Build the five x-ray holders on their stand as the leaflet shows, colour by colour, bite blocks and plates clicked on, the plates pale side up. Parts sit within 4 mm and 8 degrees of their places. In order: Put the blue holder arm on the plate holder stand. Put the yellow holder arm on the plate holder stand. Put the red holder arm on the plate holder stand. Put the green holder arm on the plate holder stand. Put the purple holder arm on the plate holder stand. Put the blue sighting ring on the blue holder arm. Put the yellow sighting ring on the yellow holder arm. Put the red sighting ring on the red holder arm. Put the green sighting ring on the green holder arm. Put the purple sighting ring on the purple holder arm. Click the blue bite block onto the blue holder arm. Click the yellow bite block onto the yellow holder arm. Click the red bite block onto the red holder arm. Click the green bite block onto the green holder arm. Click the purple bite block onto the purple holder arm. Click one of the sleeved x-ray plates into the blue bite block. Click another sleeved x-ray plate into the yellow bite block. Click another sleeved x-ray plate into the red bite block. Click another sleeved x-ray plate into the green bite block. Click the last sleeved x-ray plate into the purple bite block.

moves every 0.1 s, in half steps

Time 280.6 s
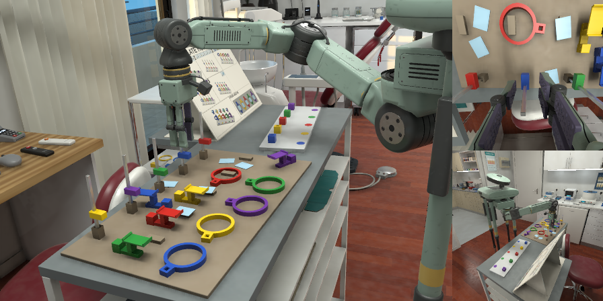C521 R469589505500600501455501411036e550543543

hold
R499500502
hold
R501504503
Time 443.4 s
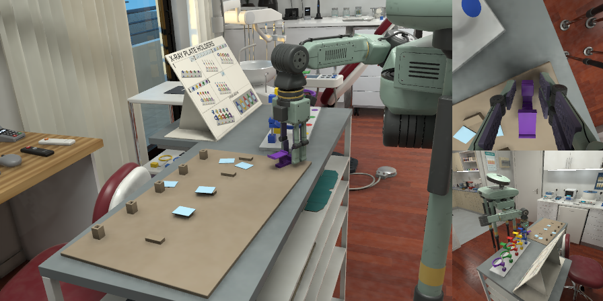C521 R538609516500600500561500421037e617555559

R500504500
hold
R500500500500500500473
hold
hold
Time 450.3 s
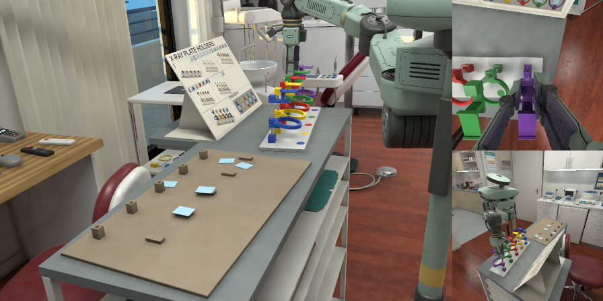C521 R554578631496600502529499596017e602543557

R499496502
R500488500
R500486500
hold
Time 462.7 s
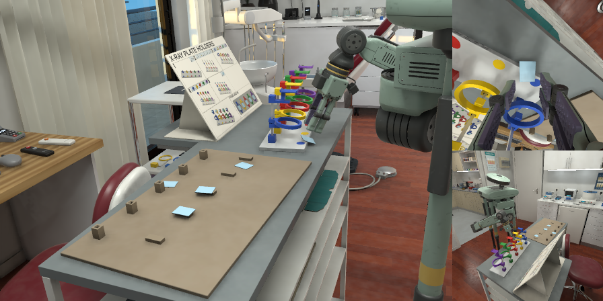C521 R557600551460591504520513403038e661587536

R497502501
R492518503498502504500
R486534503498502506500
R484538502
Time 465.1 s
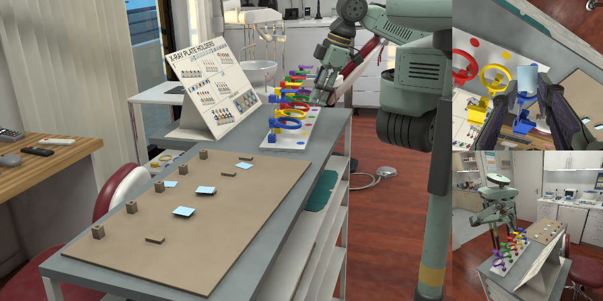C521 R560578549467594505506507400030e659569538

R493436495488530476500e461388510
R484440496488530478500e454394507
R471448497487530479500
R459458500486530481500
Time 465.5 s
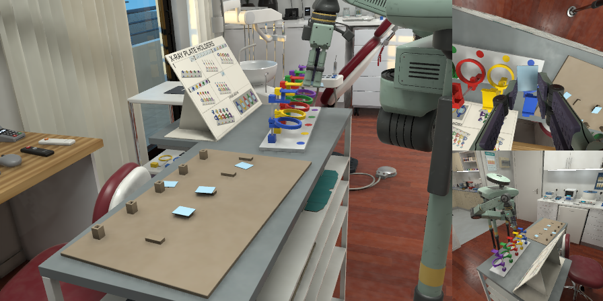C521 R556566548484599502485499401030e649546540

R442472504486528481500e412446535
R430482508485526483500e402462542
R430498508491516490500e419476533
R439504507e440482520
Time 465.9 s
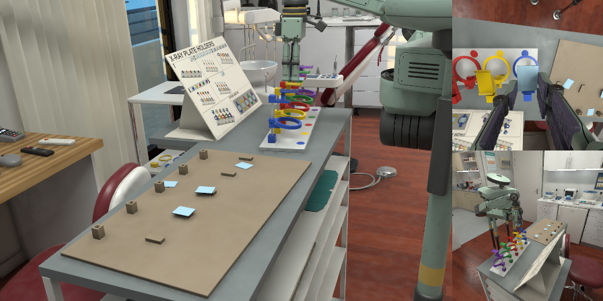C521 R543563549494600495470493405030e630537546

R464506504
R486502503
hold
hold
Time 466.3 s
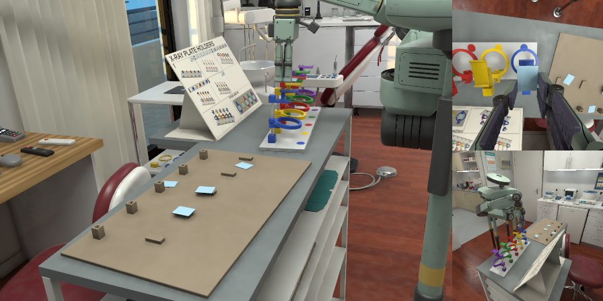C521 R538564549494600495470494405030e626536548

R499518502497500501500
R499534502496500500500
R499534502496500498500
R500522500
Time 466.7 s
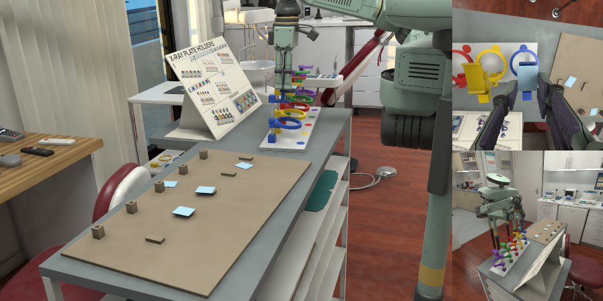C521 R538569550494600493470492405030e627539549

hold
R500504500500500500511
hold
hold
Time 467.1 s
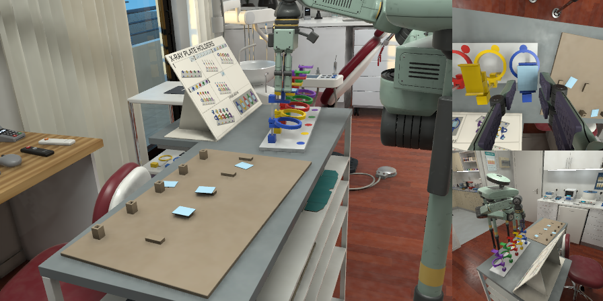C521 R538570550494600493470492405041e627540549

hold
R500500500502500501500
R500504500510500498500
R499508497515498495500
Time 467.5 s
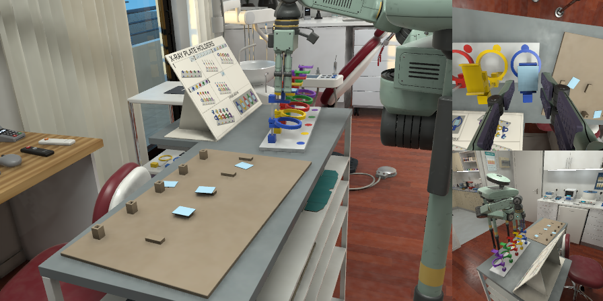C521 R538571550494600496470494405042e627539549

R499506497510498496500
hold
hold
R500500500500500500481
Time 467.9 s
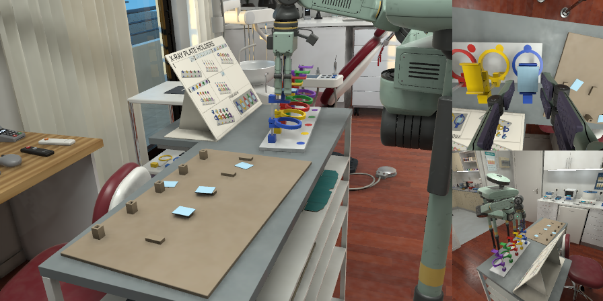C521 R538571549496600500471499404042e626538549

hold
hold
hold
hold
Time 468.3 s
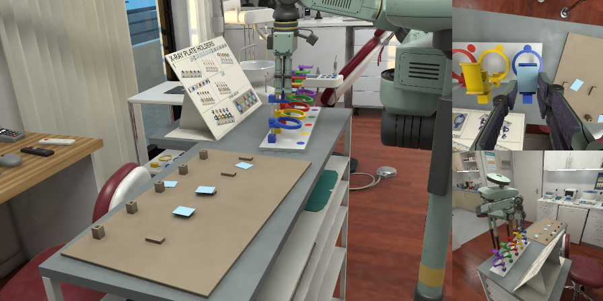C521 R538571549496600501470499404030e626538549

hold
R500500500500500500492
hold
R500502500
R500510500
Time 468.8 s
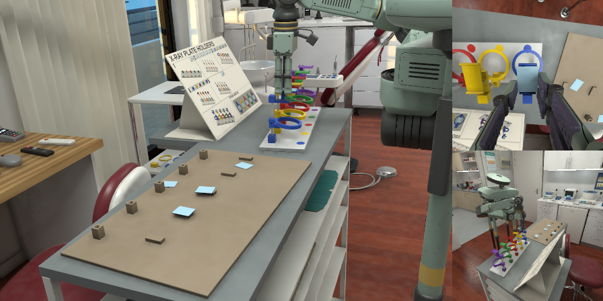C521 R538572549496600501471499404030e626538549

R500520500e504502500
R497520501
hold
R497510503
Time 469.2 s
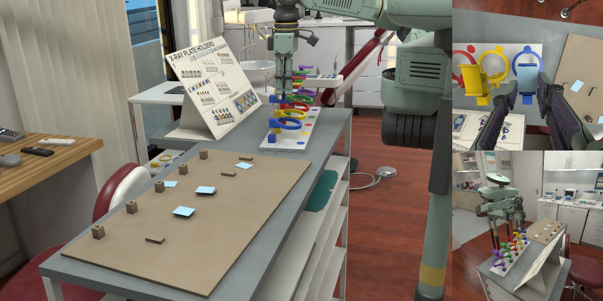C521 R538572549497600501470500404030e627537548

R497500503
R497492501
R500484500
hold
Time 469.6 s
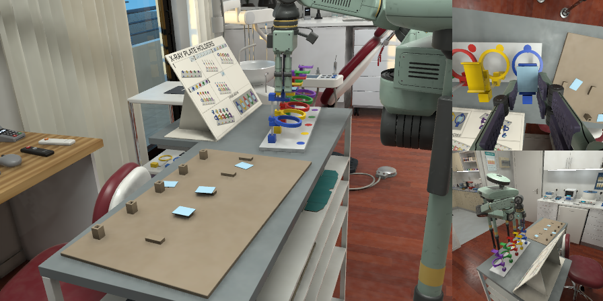C521 R538570549496600500471499404030e626537548

R500492500
hold
hold
hold
R500508500
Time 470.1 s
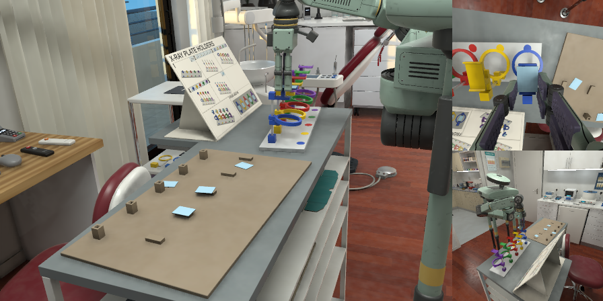C521 R538570549496600500471499404030e626537548

R500514500
R500512500
R500504500500500500516
hold
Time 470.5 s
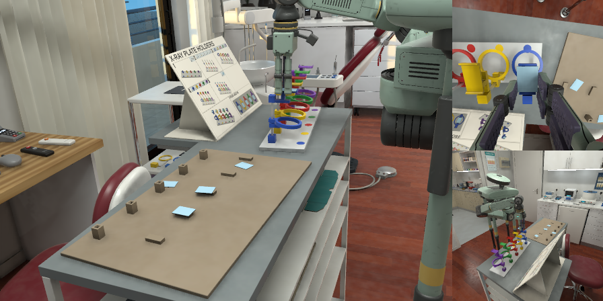C521 R538572549496600500470499404030e626538549

R500500500
hold
hold
hold
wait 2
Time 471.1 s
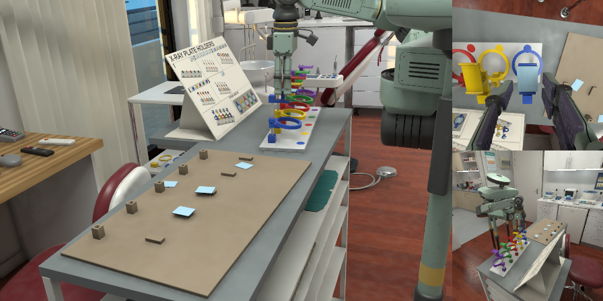C521 R538572549496600500470499404046e626538549

R498474499
R491452496e483470489
R466462484501506498500
R440490468499510497493e438478509
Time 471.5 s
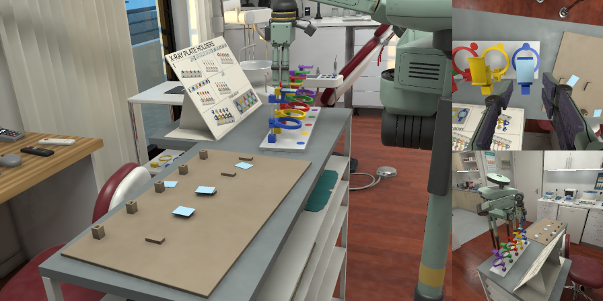C521 R535565548497600501469500405046e623533547

R420520458496518494500e412504528
R414542451494526493500e404516532
R420554438494530493500e405524530
R431556426494530493500e415524523
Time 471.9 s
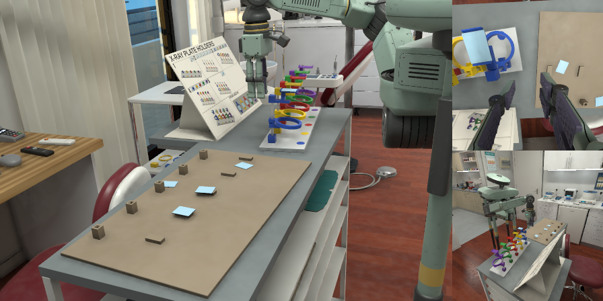C521 R518572537502600497454499411039e604535553

R447556413493528495500e429518514
R462558408492528494500e437530515
R473568413493526495500e450536516
R481580427493520497500e460532512
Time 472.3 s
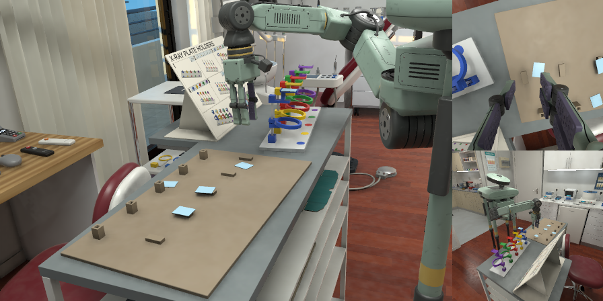C521 R510585519506600492437498423039e589540555

R488580452496512500500
R495566476
R499538493
hold
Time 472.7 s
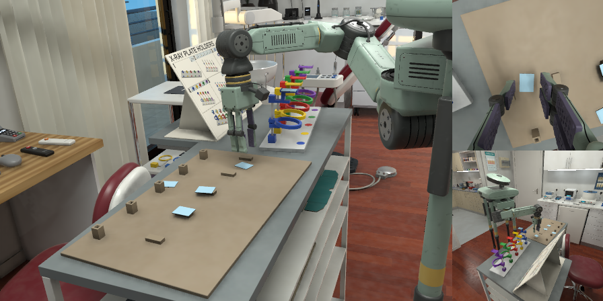C521 R508598512506599490433497426039e586545557

hold
R502500501498500499500
hold
R500504500
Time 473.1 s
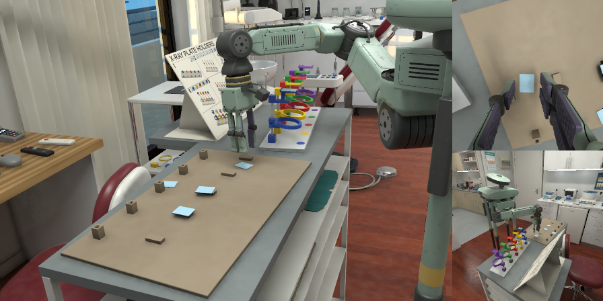C521 R508598512506599490433496426039e586545557

R500520500
R500538500
R500546500
R500540500e498510504
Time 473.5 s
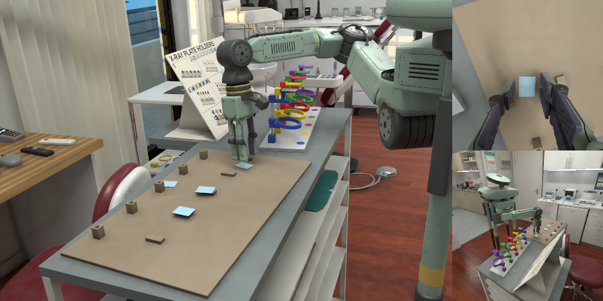C521 R508605512506599489433496426039e586548558

R500530500
R500520500
R501514498
R500508500
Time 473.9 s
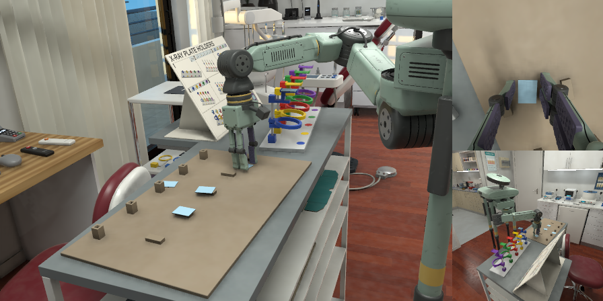C521 R508610512506599490433496426039e586550559

hold
R500504500500500500490
hold
hold
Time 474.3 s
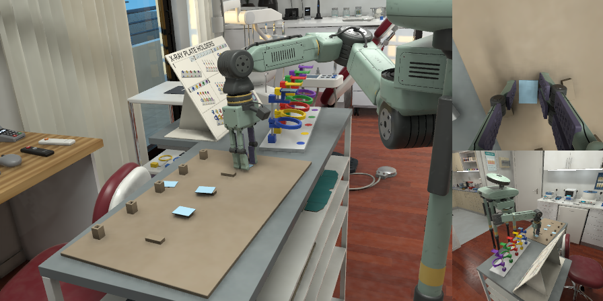C521 R508610513506599490433497426033e586550559

hold
hold
hold
R498500499
R498494499
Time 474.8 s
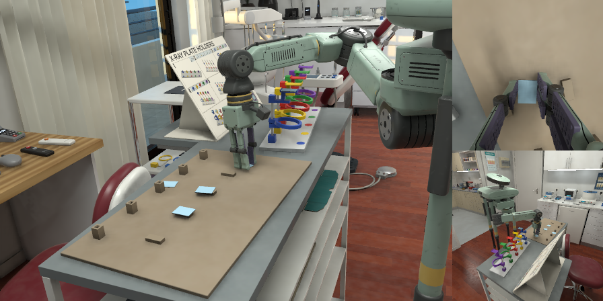C521 R508610512506599490433496426030e586550559

R498472504
R499444508
R498420514500498500500
R500406522500496500500e506462485
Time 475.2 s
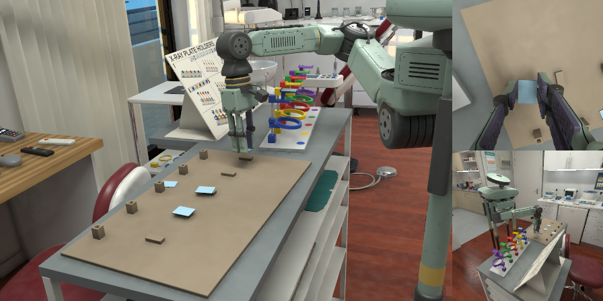C521 R508597515505599490433496425030e586546558

R504404532500490500500e511462485
R509406545502486501500
R517416559502482501500
R525430571503480499500
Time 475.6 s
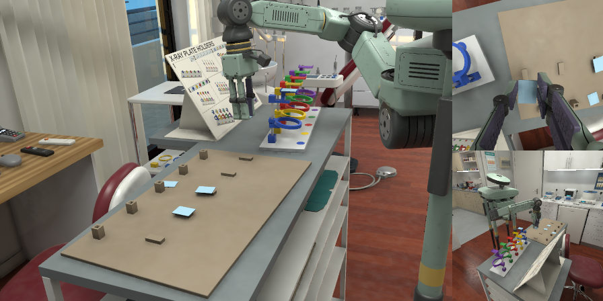C521 R510578525506599491442496419030e590541556

R533446583501480498500
R540458590500480500500e538504503
R549466590502480501500e547506502
R558466585504478502500e550502499
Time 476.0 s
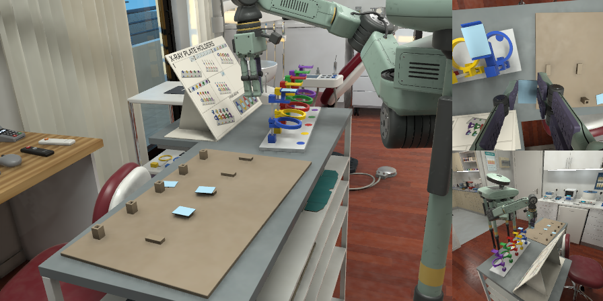C521 R519569543506600492454496411030e597542556

R564468576502480501500e559484488
R572468571503480499500e563480483
R580468564503480499500e568478478
R583470556502480501500e570476473
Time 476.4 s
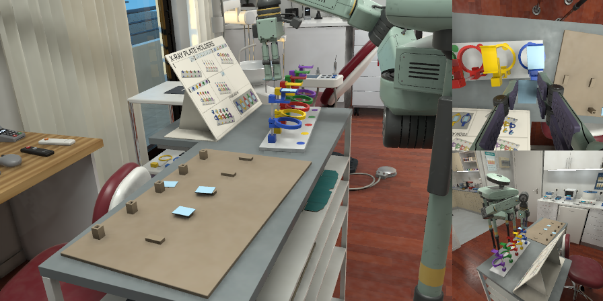C521 R534562557506600494468497405030e611539554

R584476554502486501500e571476469
R580488548500490500500e564484470
R559508535e548500483
R538524524501498498500e533512494
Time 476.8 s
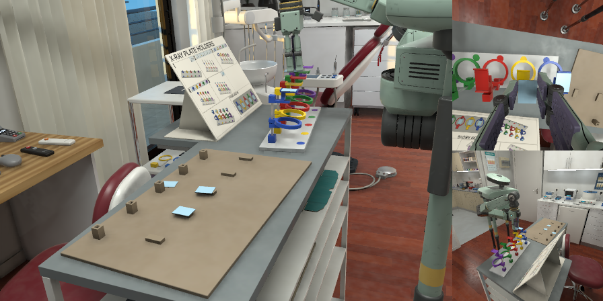C521 R549561567506600495474496404030e624536548

R515520511
R506510502
hold
R500500500
R500502500
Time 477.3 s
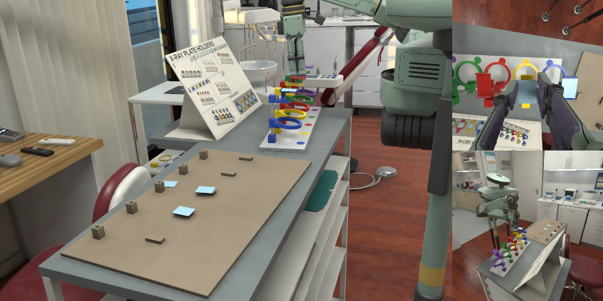C521 R550563567507600495474497403030e626537548

R497516501
R497530501501500503500
R497530501
R500522500
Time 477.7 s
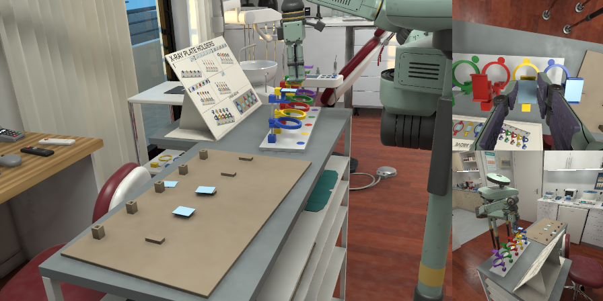C521 R550568568506600496474497403030e628540549

R500510500
R500504500500500500511
hold
hold
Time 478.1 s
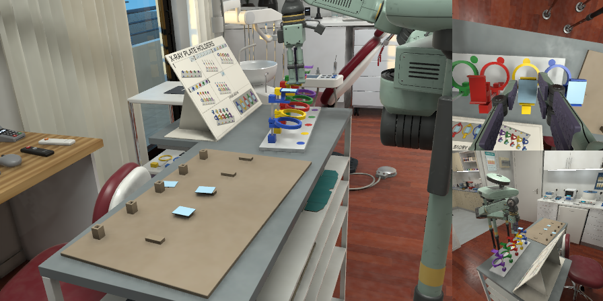C521 R550569568506600496474497403035e628541550

hold
R500502500
R500510500503506499500
R499516497505510498500
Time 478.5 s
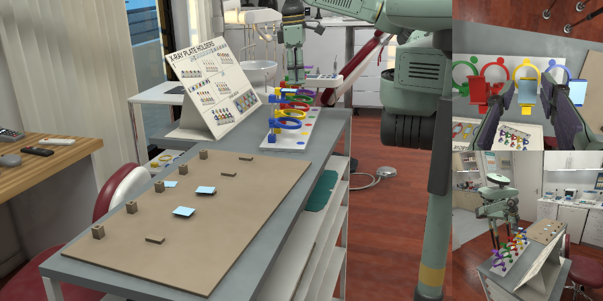C521 R550570568506600496472498404041e628541550

R499512497505506498500
hold
hold
R500500500500500500482
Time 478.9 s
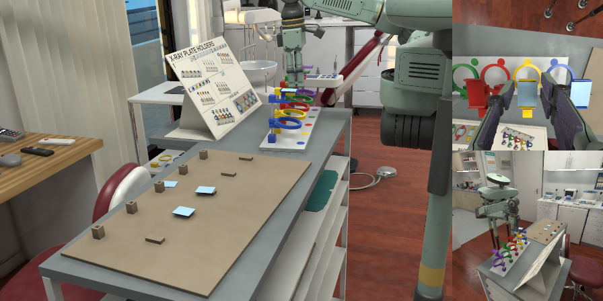C521 R550572567507600498470500405041e628541549

hold
hold
hold
hold
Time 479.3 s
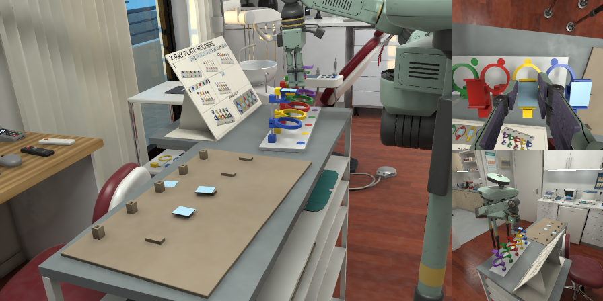C521 R550572567507600498470501405030e628541549

hold
R500500500500500500492
hold
hold
R500510500e503498497
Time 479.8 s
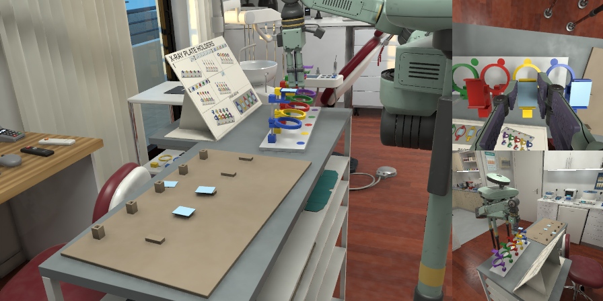C521 R550572567507600498470500405030e628541549

R500518500
R499520502
R497516503
R497508503
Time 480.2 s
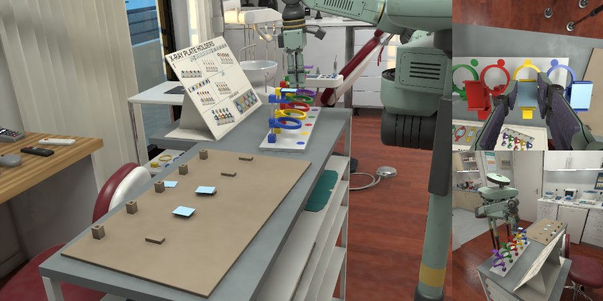C521 R550573567507600499470501405030e629541549

R497498503
R497490501
R498482499
hold
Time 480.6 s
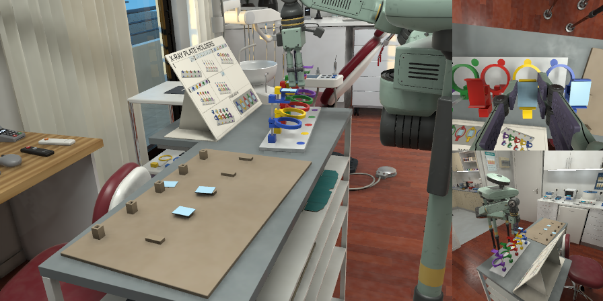C521 R550571567507600498470500405030e628540549

R500492500
hold
hold
R498508499
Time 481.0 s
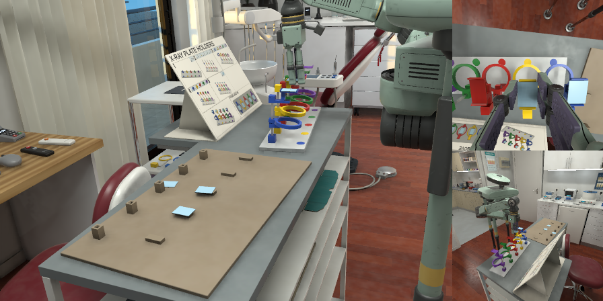C521 R550570567507600498470500405030e628540549

R498514499
R499512502
R499504502499500502516
hold
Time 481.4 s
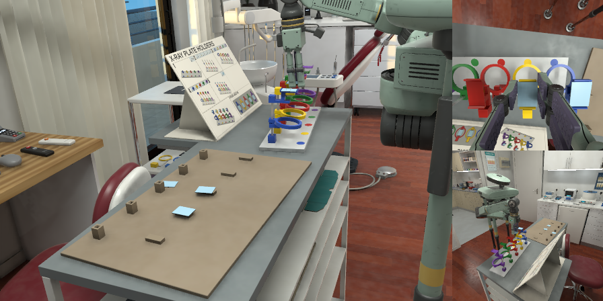C521 R550572567507600498470500405032e628541549

hold
hold
hold
hold
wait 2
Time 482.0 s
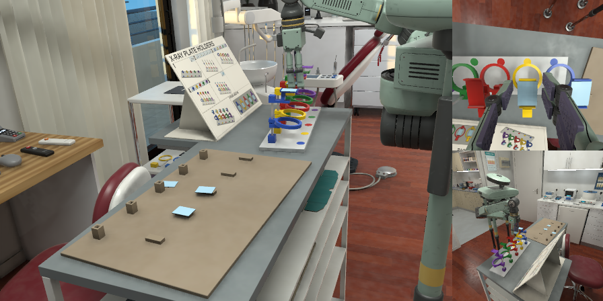C521 R549572567507600498470500405046e628541549

R496476498
R490452494e482470492
R474448480502494501500e470464494
R456462466502486501500e461472501
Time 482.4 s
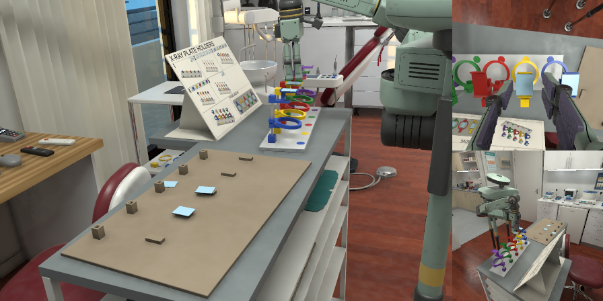C521 R547564565506600498471500404046e625536548

R438486450500468500500e450490512
R427504441499452502500e444504520
R432516444498440504500e447516523
R439520449498434504500e451524525
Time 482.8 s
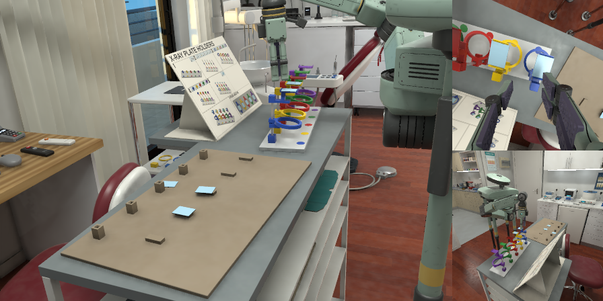C521 R533564554506600500503500400046e614536552

R446522454498432506500e453528524
R448522454498432506493
R449522455498432504500
R449524455497432503500e452512510
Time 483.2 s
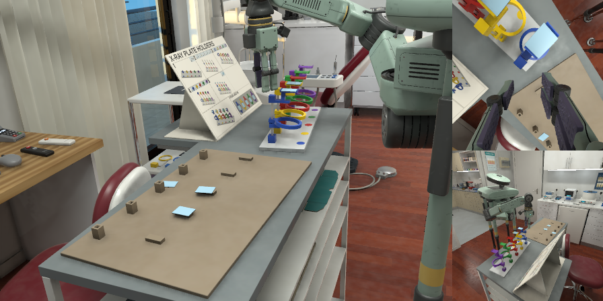C521 R522568544503600501551500414040e603542556

R449524457495432502500e460498503
R450522458497434503500e453506504
R449524455497434503500e444524509
R448524454495432502500e440524508
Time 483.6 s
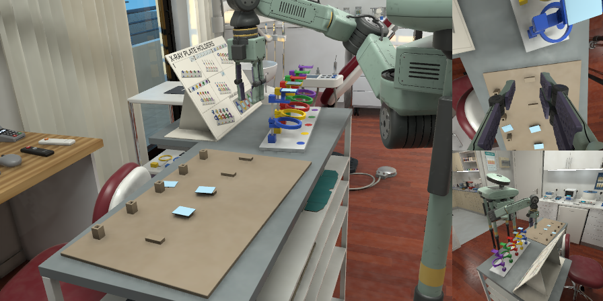C521 R511573535501600499586498448039e592544557

R449522457495432502500e449504498
R449522455496432500500e446500495
R451524456497432501500e439514496
R449524455496432500500e434522496
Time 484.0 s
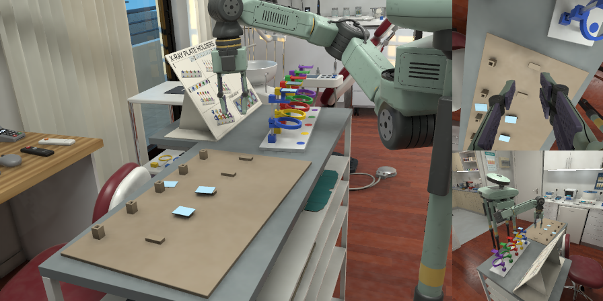C521 R501578525502600497600498496039e580546557

R449524455496432500500e440502488
R448522454496430500500e440498484
R449522455496430498500e433510483
R450524458496432498500e427524483
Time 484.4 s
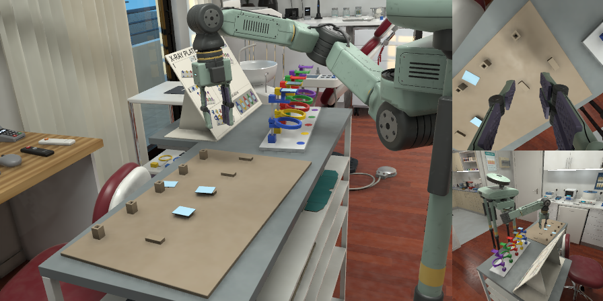C521 R492582517505600495592497539039e566548554

R449524455496432498500e435506475
R448524454498432499500e438492468
R446524454499432497500e433498463
R441526449499432497500
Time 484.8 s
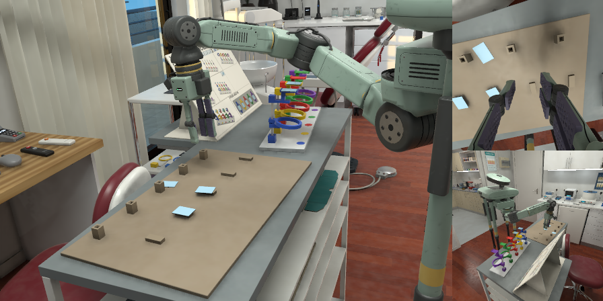C521 R479588506510599498557496582039e552548547

R435532443499442497500
R430536438498452499500e421524450
R441540449500470500500e442510456
R459538463500486500500e468492467
